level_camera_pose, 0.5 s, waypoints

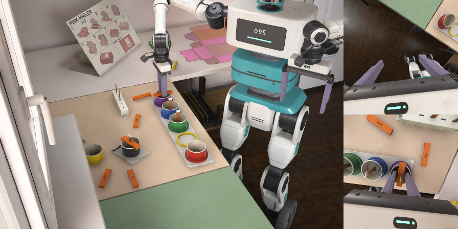R -69 1009 1618, 0 100 0, -33 0 94, 33. L 425 781 1157, 0 100 0, -84 0 55, 128. Base. Camera 1079, -2 58 82, 100 3 0
R483752654500600500467500594033 L606695539500600500416500555128 B500500500

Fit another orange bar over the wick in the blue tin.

R479738656500600500465500594038
